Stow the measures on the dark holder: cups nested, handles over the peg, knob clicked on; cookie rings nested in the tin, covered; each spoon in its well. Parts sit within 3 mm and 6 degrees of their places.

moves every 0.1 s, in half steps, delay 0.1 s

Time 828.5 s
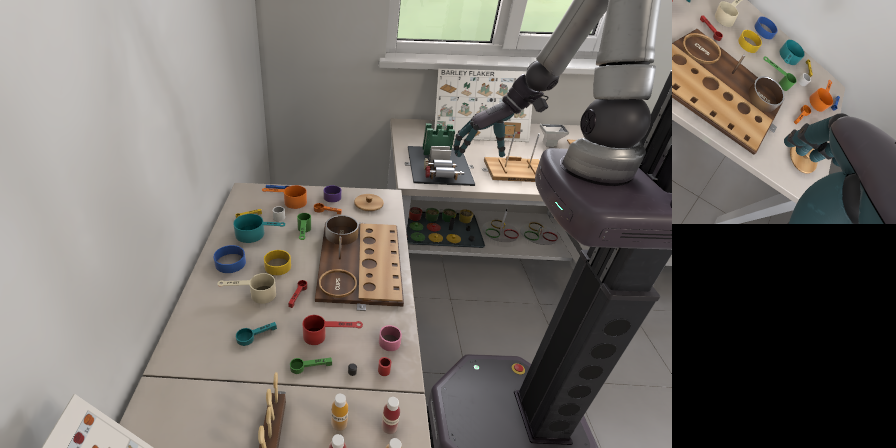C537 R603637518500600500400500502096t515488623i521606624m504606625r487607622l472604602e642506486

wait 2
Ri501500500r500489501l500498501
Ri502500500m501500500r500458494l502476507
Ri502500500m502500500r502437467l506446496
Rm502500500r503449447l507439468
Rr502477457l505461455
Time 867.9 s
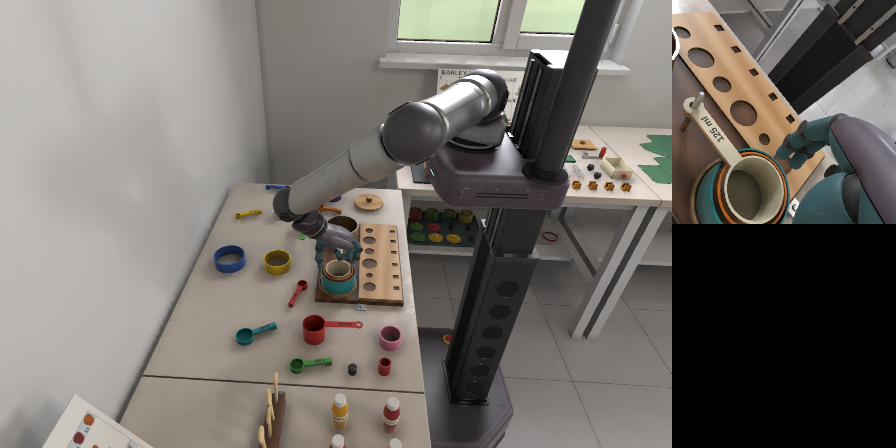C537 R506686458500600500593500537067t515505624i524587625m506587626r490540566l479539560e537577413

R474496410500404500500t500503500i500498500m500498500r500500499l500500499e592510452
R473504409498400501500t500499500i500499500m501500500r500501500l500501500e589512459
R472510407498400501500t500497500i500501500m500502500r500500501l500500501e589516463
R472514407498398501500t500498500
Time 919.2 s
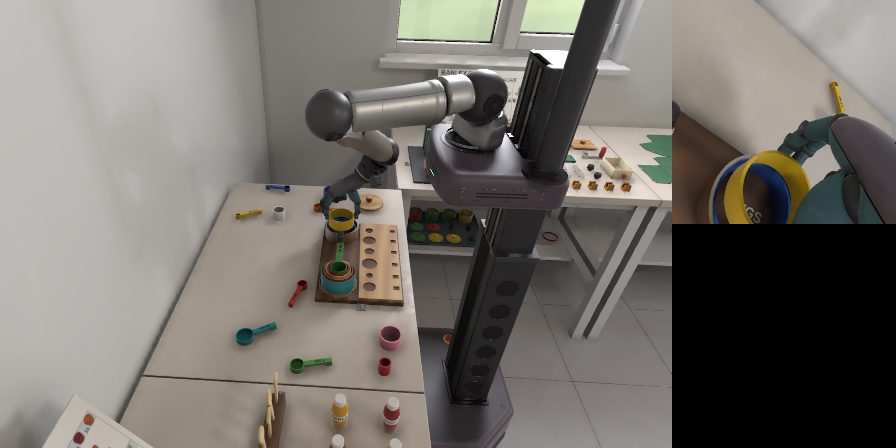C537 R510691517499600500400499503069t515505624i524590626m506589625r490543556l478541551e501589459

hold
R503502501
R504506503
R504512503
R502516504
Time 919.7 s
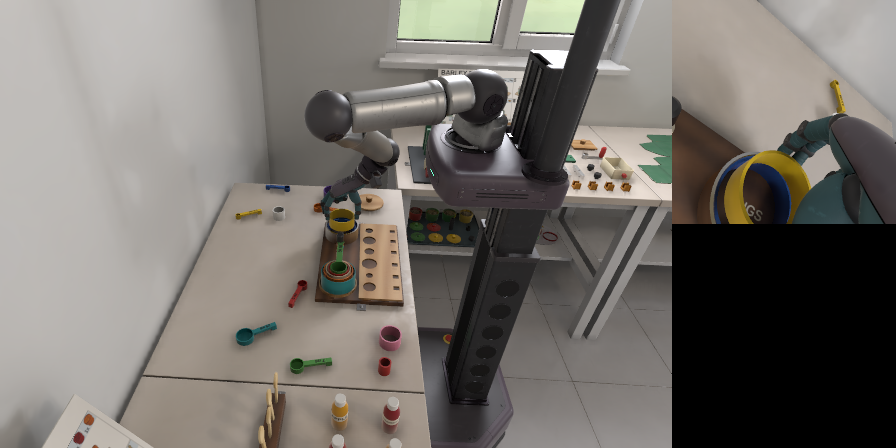C537 R510691517500600500400500503069t515505624i524590626m506589625r490543556l478541551e501589459

R501520502
R501522502
R503518501
R503514501t500510500i500495500m500496500
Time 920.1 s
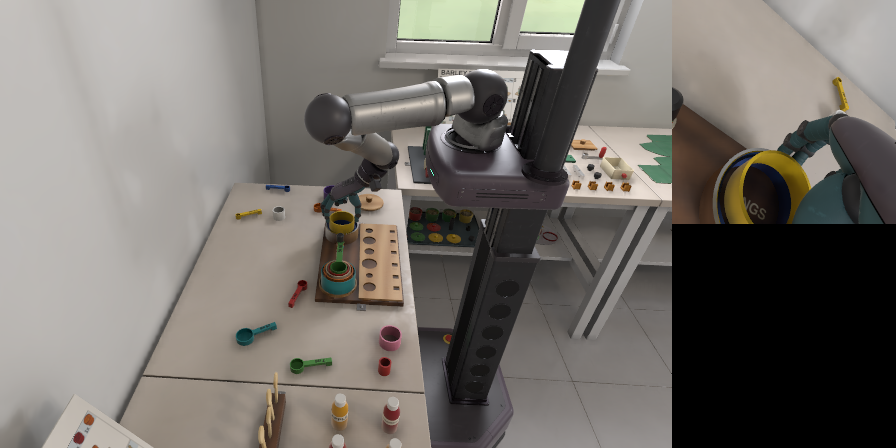C537 R510694517500600500400500503069t515505624i524590626m506589625r490543556l478541551e501591460

Rt500503500i500498500m500498500
R501504502t500499500i500501500m500501500
Rt500497500i500503500m500503500
Rt500496500i500505500m500505500
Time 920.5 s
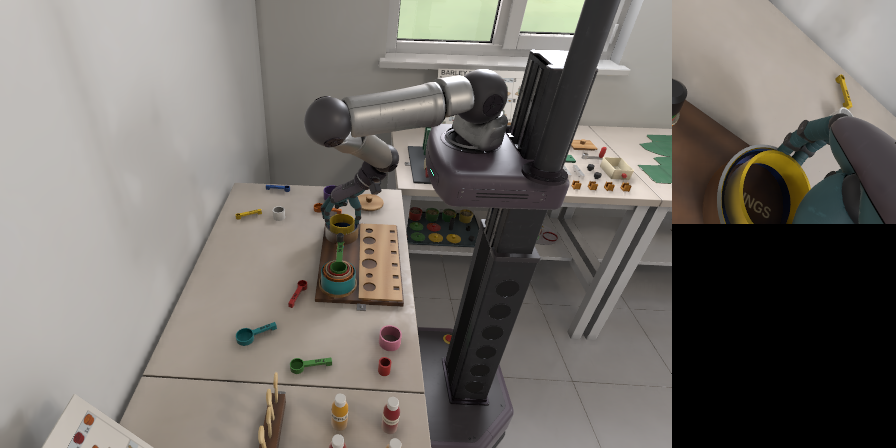C537 R510696517500600500400500503071t515504624i524590625m506590625r490543556l478541551e501593460

hold
Rt500497500i500501500m500502500r500499504l500499503
hold
Rr500498507l501498506
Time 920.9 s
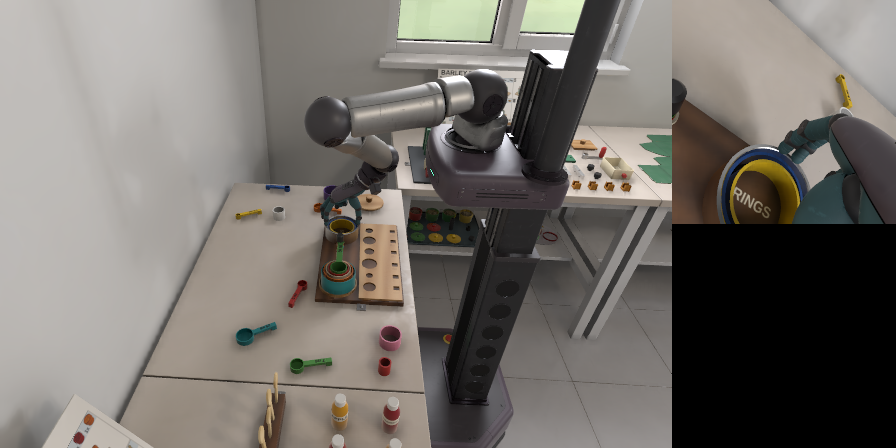C537 R510696517500600500400500503080t515500624i524595626m506594625r490543556l478541551e501593460

Rl501499503
Rr500501503
Rr500500502l500500502
Rr500500502l500499502
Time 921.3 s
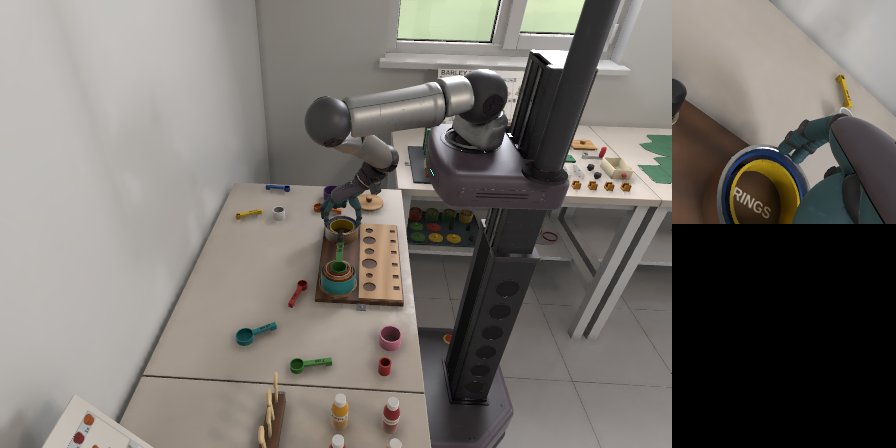C537 R510696517500600500400500503081t515499624i524594625m506594625r490541563l479539556e501593460

Rl500499502
Rr500500502l500500502
R501496502t500499500i500502500m500502500r500499501
R501484506
R500468513t500499500e499482498
R498458537e495482516
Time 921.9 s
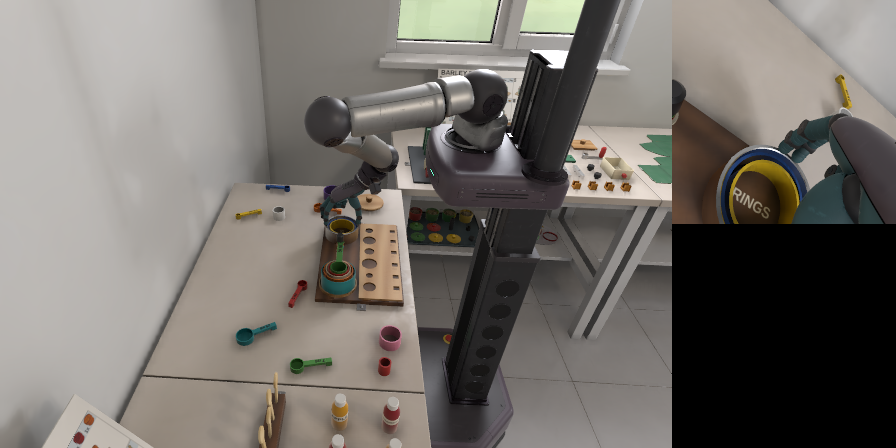C537 R510696517500600500400500503083t515498624i524596626m506596625r490540566l478539559e501593460

R495456563t500505500i500495500m500495500e490490538
R489470597t500506501i500498500m500498500l501500500e483506571
R485484619t500504500i500496500m500496500e481518594
R484498635t500505500e483530606
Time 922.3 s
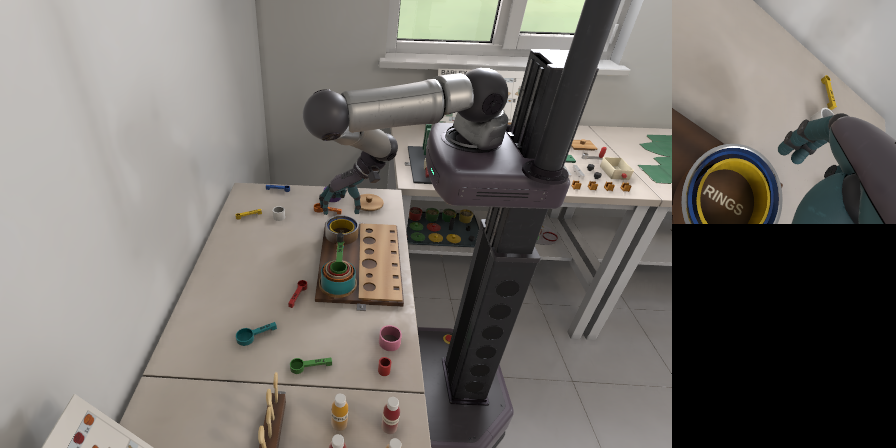C537 R509690524500600500400499503077t515501624i524593626m506593625r490540566l478539559e500591465

R484504639t500499500i500501500m500499500e488534613
R485510641t500499500i500499500m500499500e495534616
R485514641e502536617
R485522641i500499500e508536616
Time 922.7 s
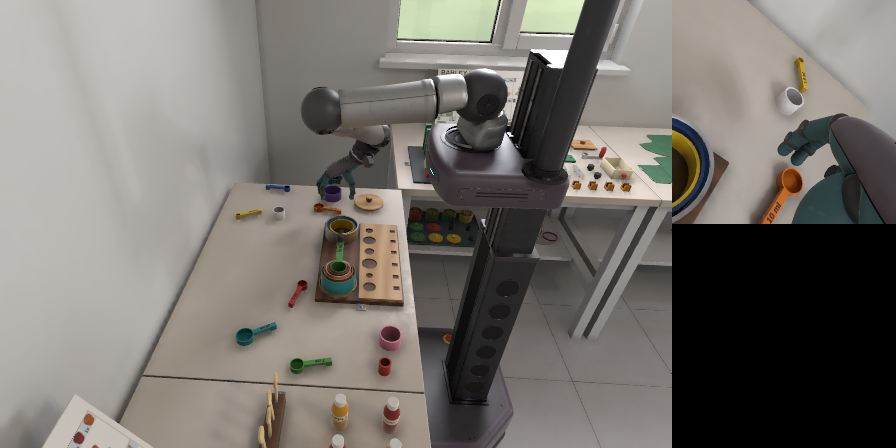C537 R506690545500600500400500503074t515503624i524592626m506592625r490540566l479539559e498595481

R484526635e514538611
R486532621e519536602
R489536601e520538582
R491538573
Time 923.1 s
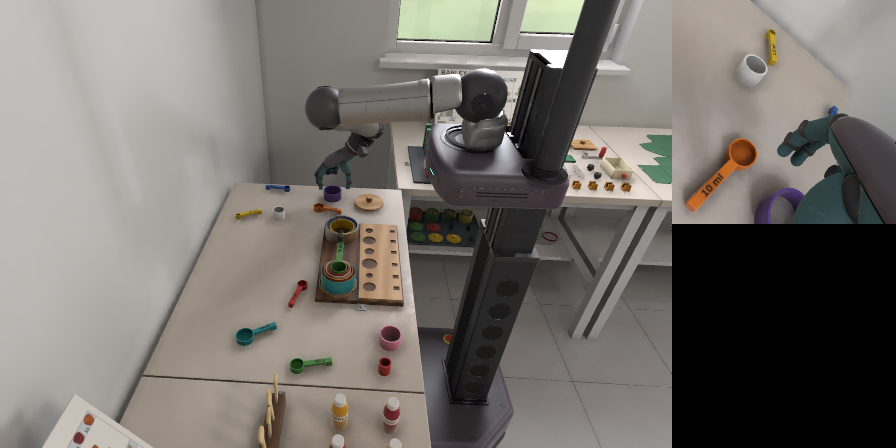C537 R503694565500600500400500503074t515502624i524591626m506591625r490540566l479539559e499601499

R497536548
R499526525
hold
hold
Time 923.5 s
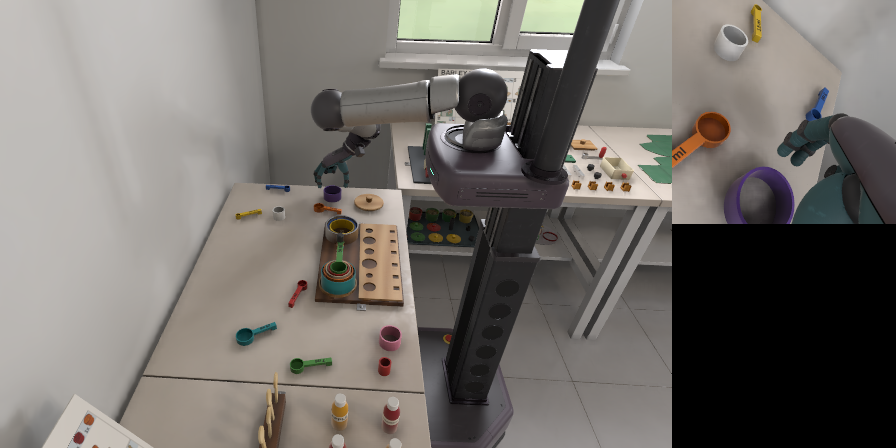C537 R502699575500600500400500503074t515502624i524591626m506591625r490540566l479539559e502605507

R500500500500500500500
hold
hold
R502508499
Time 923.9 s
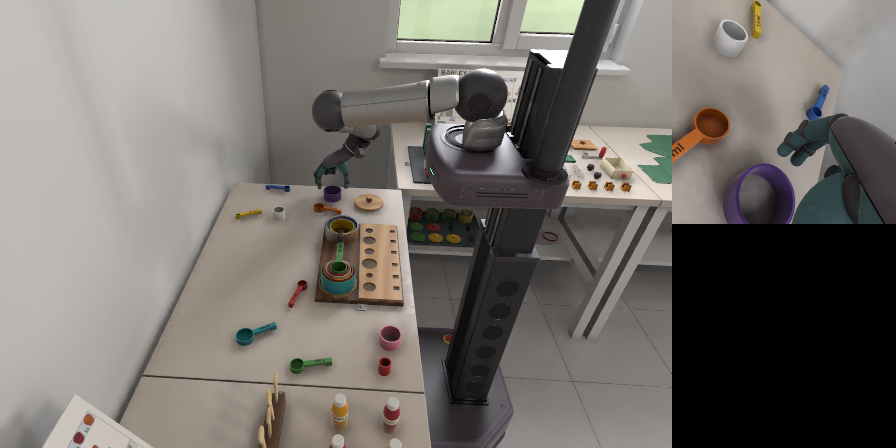C537 R502700576500600500400500503074t515502624i524591626m506591625r490540566l479539559e502606508

R504516498
R504524498
R502524499
R502520499t500505500i500498500m500498500
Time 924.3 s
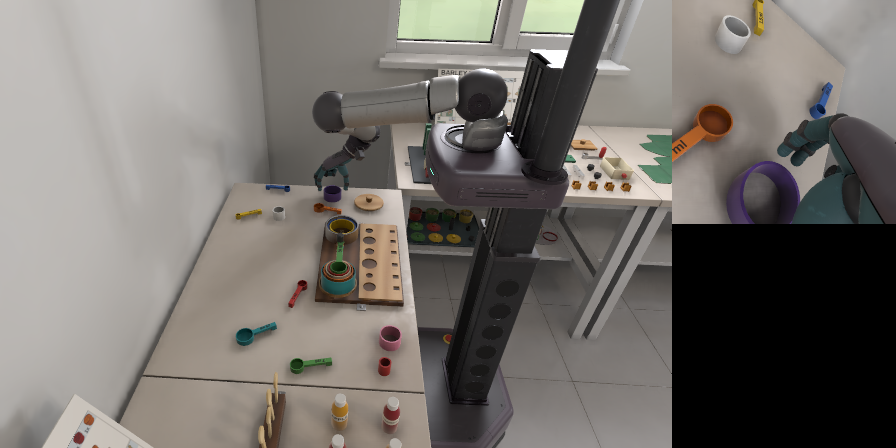C537 R502703575500600500400500503074t515502624i524591626m506591625r490540566l479539559e502607508

R502516499t500502500i500497500
Rt500505500i500498500m500497500
Rt500499500i500499500m500499500
Rt500499500
